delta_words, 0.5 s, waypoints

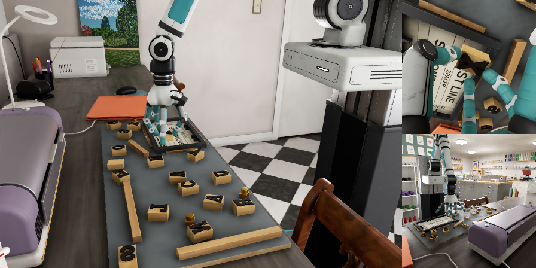R -108 366 937, 1 100 0, -97 1 25, 42, tips 0 -30 147, 105 -34 135, 17 24 147, -16 22 146, -105 -34 135. Base. Camera 436, 0 37 93, 100 -1 0

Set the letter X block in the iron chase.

R left 3 down 26 near 4 ccw 2 close 4t500502500i500500500m499497499r500500500l500500500
